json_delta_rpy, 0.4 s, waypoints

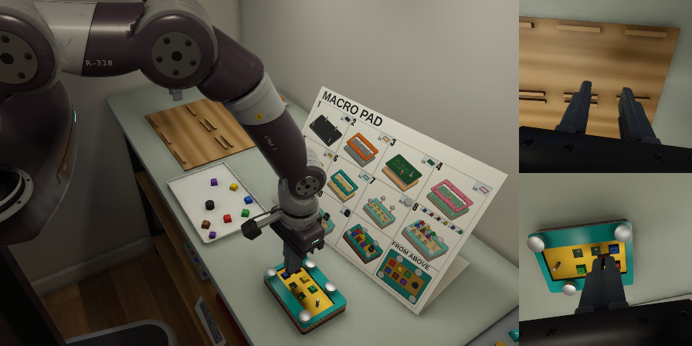R 508 -223 73, -1 1 -100, -33 95 1, 3. L 365 441 120, -1 -1 -100, -15 99 0, 36. Base. Camera 321 -674 683, 20 75 -63, 96 -27 -1

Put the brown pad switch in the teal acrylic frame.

{"right": {"position": {"x": 5.5, "y": -13.0, "z": -14.4}, "rotation": {"roll": -0.3, "pitch": 0.1, "yaw": -3.4}, "grip": 0.00}, "left": {"position": {"x": -0.1, "y": 0.3, "z": -0.1}}, "base": {"forward": 0.0, "left": -0.1, "turn_left": 0.0}}
